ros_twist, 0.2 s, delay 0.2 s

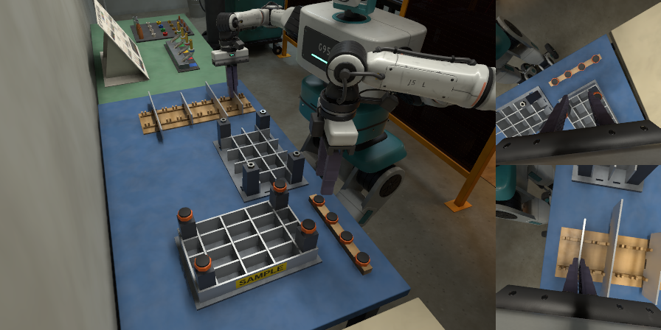R 250 -365 44, 3 17 -98, 99 -14 0, 4. L 375 312 193, -1 -1 -100, 47 88 -1, 48. Base. Camera 777 705 687, -37 -67 -64, -87 48 0

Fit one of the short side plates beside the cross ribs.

right_twist: {linear: {x: 0.002, y: 0.003, z: 0.196}, angular: {x: 0.00, y: 0.00, z: 0.00}}
right_gripper: {position: 0.000}
left_twist: {linear: {x: 0.000, y: 0.000, z: 0.000}, angular: {x: 0.00, y: 0.00, z: 0.00}}
left_gripper: {position: 0.048}
cmd_vel: {linear: {x: 0.000, y: 0.000}, angular: {z: 0.00}}
